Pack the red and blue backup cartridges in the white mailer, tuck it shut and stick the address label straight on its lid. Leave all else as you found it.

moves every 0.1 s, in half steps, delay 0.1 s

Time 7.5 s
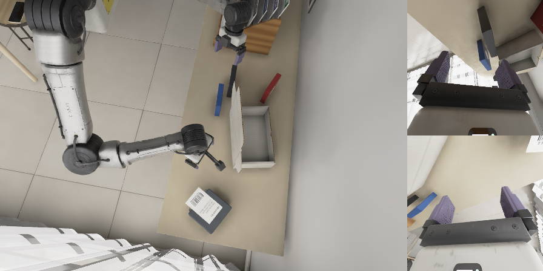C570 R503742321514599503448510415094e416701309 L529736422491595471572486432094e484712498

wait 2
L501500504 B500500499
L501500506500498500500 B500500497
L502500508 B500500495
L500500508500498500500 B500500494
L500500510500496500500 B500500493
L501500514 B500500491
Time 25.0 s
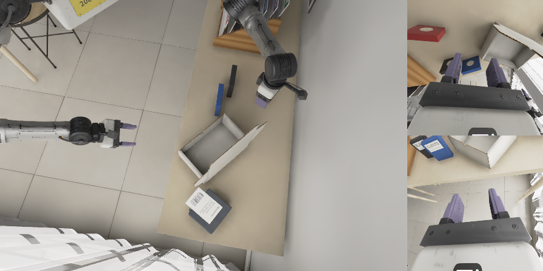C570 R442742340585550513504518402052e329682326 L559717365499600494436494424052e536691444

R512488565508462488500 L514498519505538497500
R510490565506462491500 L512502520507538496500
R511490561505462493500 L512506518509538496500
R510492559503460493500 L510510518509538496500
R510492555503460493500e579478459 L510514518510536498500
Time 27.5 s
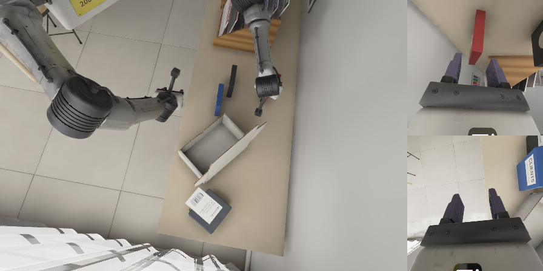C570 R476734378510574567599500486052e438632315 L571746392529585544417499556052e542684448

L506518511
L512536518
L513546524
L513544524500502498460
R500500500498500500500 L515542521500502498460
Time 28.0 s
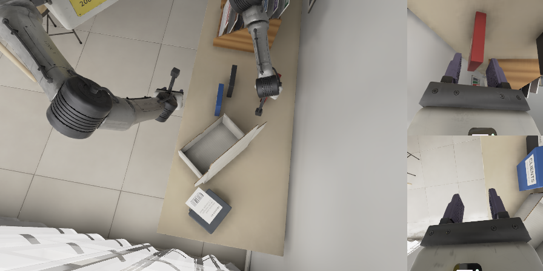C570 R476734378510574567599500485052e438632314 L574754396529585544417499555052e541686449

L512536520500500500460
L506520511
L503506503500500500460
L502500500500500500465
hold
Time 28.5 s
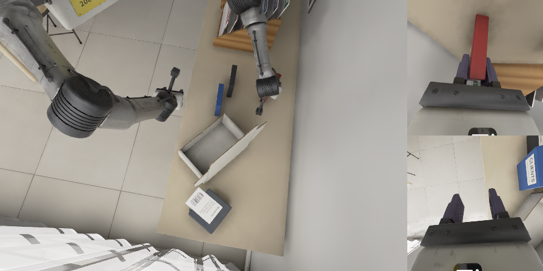C570 R476734378510575566599500485052e439632315 L576760399529585544417500556022e540688450

hold
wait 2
L500476500495496497500
L500454500492490493500
L502454500487480488500
L500470500485474485500
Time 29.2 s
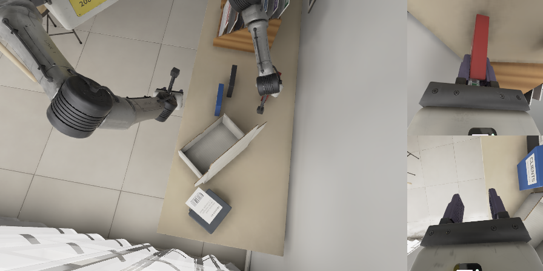C570 R476734378510575566599500485052e439632315 L576755399530585543415503553022e541687453

L498480500482470483500e507496521
L499482504482468483500e507496521
L501480504483468485500
L499482504483468485500
L497482505483468487500
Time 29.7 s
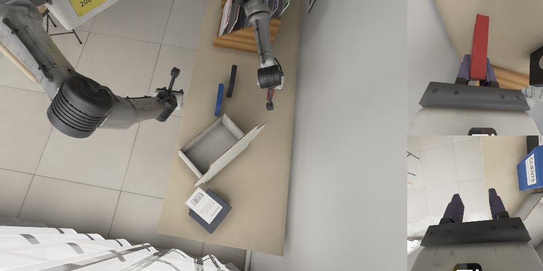C570 R476734378510574566599500485052e439632315 L576749400531587537406522527022e543686459

L497482505483468487500
L499484504483468489500
L498484502481468490500
L497484503482466492500
L498484502484466491500
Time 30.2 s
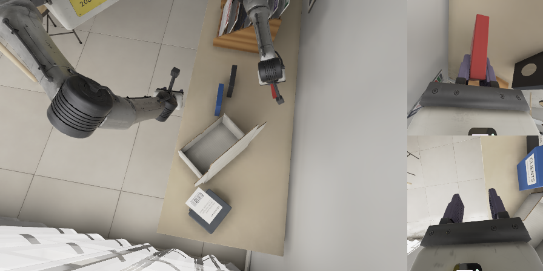C570 R476734378510575566599500485052e439632315 L575745401531590532406534494022e543687464

L498484500484466493500
L498486498483466495500
L495486495481466496500
L497486495483466495500
L496486493483466497500
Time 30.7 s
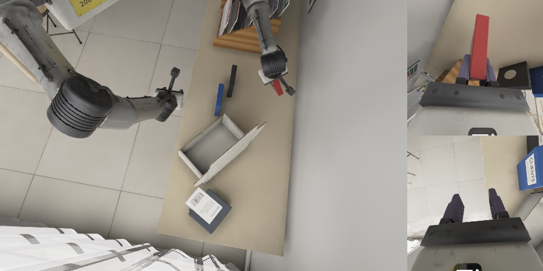C570 R476734378510575566599500485052e439632315 L574741401526593526416535459022e541689467

L496486489482466500500
L493486485482466502500
L492488483482466502500
L492488479482466502500
L491488477480466504500
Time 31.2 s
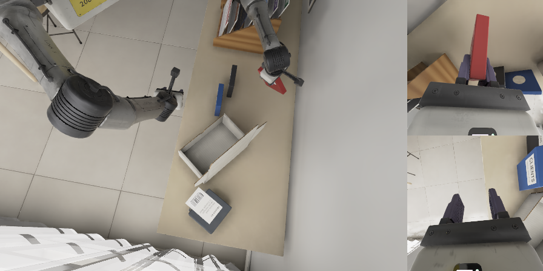C570 R476734378510575566599500485052e439632315 L573738398520596519431527433022e539691467

L488488472481466506500
L485488468481466506500
L482488465481468508500e491510486
L480490461479468508500e488510484
L479490457479468508500
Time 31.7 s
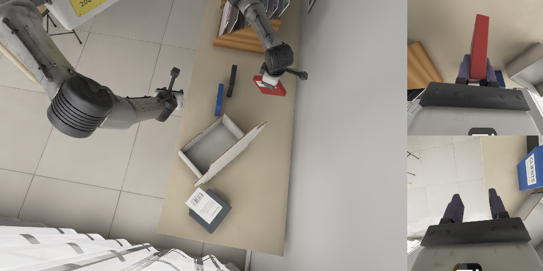C570 R476734378510575566599500485052e439632315 L570735391511599507455511411022e536695464

L472490453480470510500
L466492448480470512500
L464492444478470513500
L459492441476470513500
L455492440476472513500
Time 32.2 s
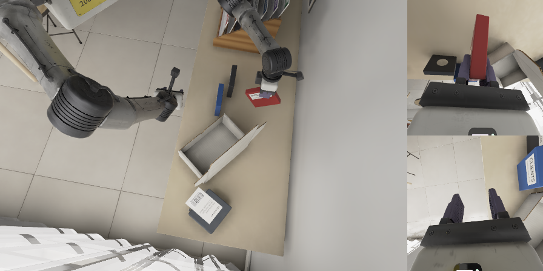C570 R476734378510575566599500485052e439632315 L562733379502599490482491402022e531700458

L447494435477472515500
L441496433477474515500
L434496430477474515500
L430498431475474516500
L426500430475474518500
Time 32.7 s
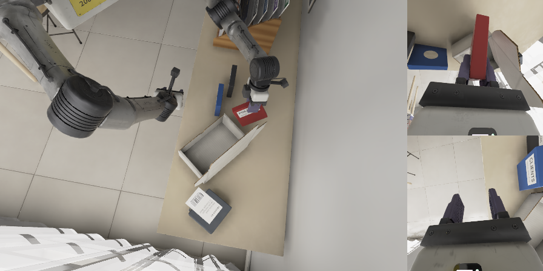C570 R476734378510575566599500485052e439632315 L547731360493594467513468406022e520707449

L422502431475476518500
L418506432473476516500
L417510436472476514500e429530484
L423516447472478514500
L435522454472480514500
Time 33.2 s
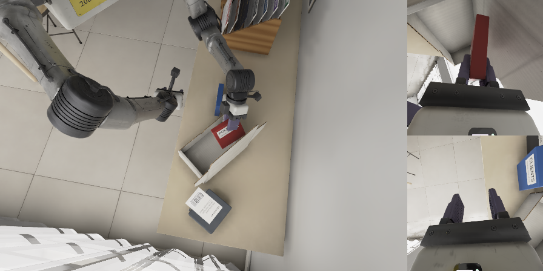C570 R476734378510575566599500485052e439632315 L528732344490583446537452420022e503715442

L457524470476482513500
L476522485482486510500
L493514495491492504500
hold
hold
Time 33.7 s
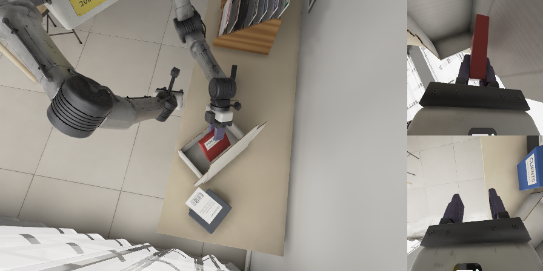C570 R476734378510575566599500485052e439632315 L516738335492570429554443438022e489720443

hold
L505524495498500500500
L512550487
L515568485
L515568483
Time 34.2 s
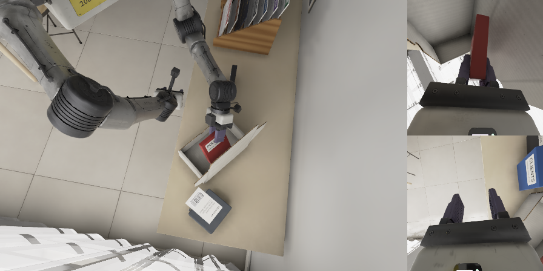C570 R476734378510575566599500485052e439632315 L517744334492569428554443439022e489720442

L514562487
L510548490
L507538494
L505528495500500500535
L502516498
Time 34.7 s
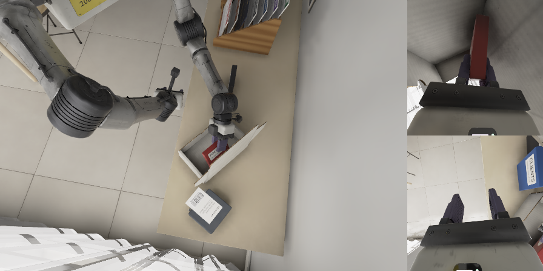C570 R476734378510575566599500485052e439632315 L520758331492569428554443439022e490718438

hold
hold
hold
hold
hold
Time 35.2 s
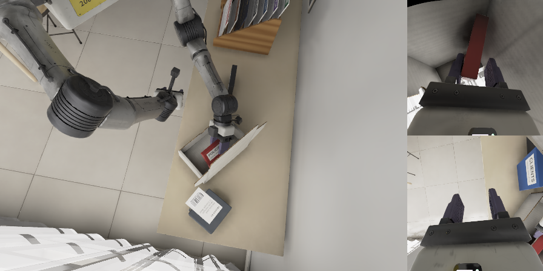C570 R476734378510575566599500485052e439632315 L520760330492569428554443439048e490718437

hold
L500500500502500500506
L500504502505500503500
L498508502508500507513
L498510502508500509500
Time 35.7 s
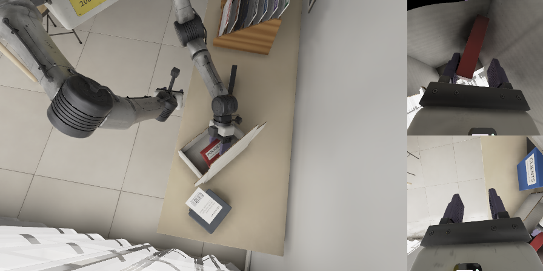C570 R476734378510575566599500485052e439632315 L520761331492570429555444438057e490718437

L496510501508500509519
L497510503510500508500
L497510503510500508508
L498510502510500508500
L498510502508500509506
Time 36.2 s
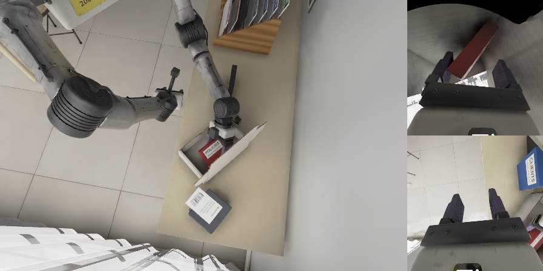C570 R476734378510575566599500485052e439632315 L519764331486575435559453434083e492716434

L499510504508500509500
L497510505510500508505
L497508503510500508500
L498506502509500506500
L497504505510500508500
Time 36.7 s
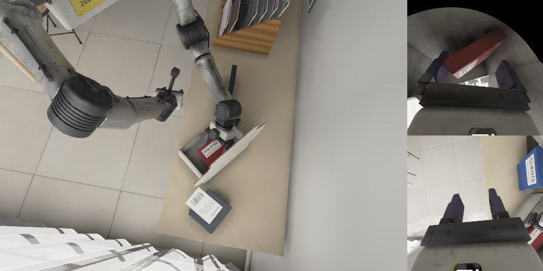C570 R476734378510575566599500485052e439632315 L518766332480579442562464430094e493715432

L497500505508500509500
L497496503508500509500
L497496503510500508500
L497496503510500508500
L497498505508500507500
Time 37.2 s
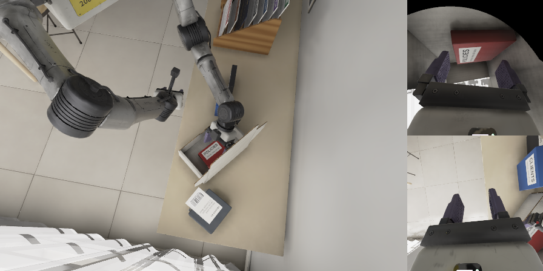C570 R476734378510575566599500485052e439632315 L518766333475582448564474428094e494713429

L498498502505500505500
hold
hold
hold
L502466508
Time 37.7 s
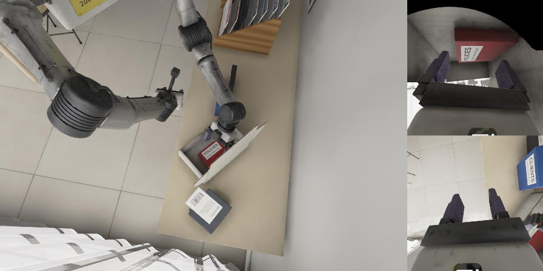C570 R476734378510575566599500485052e439632315 L517766333472583452565479427094e495713428

L507432515500500500485e512510528
L519412523498502498500
R506502499 L531410528497504497460
R530514489490498502500e527498523 L553420536492506491460
R559524479479498507500e548500541 L573436546487510488460
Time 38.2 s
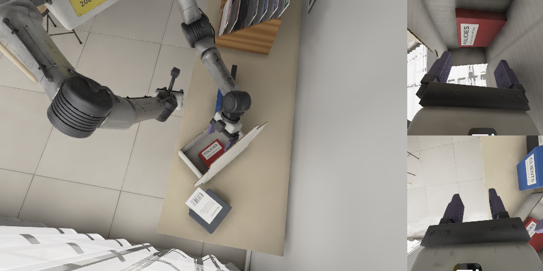C570 R476734378510574566599500485052e439632315 L521749338472583451564477426084e498714434

R588518481479498507500 L587442555486514484460
R602508489486498503500e547512549 L585438556486516483468e530496526
R609504491496500501500e529540533 L577434555484518481500e553488548
R607508492504500499500e512570520 L569434555484520481500
R607522496511502496500e502606518 L570428561487522476500
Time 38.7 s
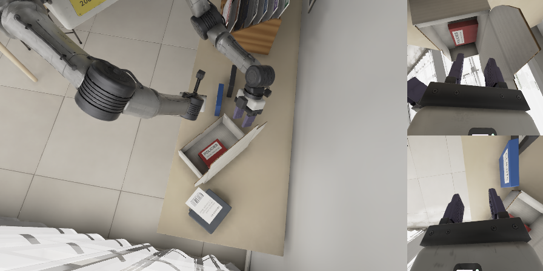C570 R498737373506582556599502487052e450635326 L541732351477579444550460423039e510712445

R600538499515502495500e501626535 L561424559487522476500
R568548502515502495500e499614541 L547436549488520480500
R539544510513502495500 L535450542490516484500
R516526509507502496500 L519470523496510489500
R505510503
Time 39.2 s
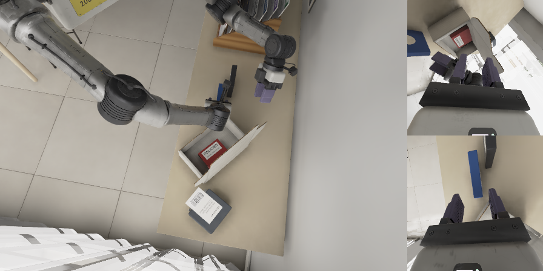C570 R519746374509575565599501486052e451662334 L556715365482577438526443422034e522707458

hold
hold
R501514514 L510480518496508493500
R504530528e501536524 L522456534493516485500
R506540540 L528440547493520479500
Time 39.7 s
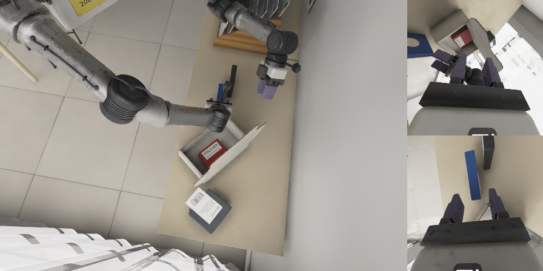C570 R520748374510574566599500486052e451664336 L556714366482577438523442422034e524706460

R506540540500498500460 L526438546493522477500
R505536532500500500460 L518448537493520479500
R503530526500500500460e498536531 L514460528495516485500
R501518514 L505478515
R499508506500500500460 L501492504500504498500
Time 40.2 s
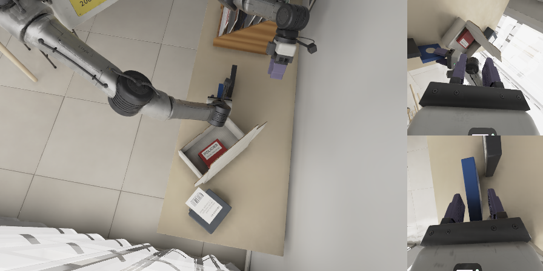C570 R521758384509574566599500486044e452675346 L563698377485576436496435424034e530701468

R502500498500500500465
hold
hold
hold
hold
R500500500500500500540 L504484511498506492500
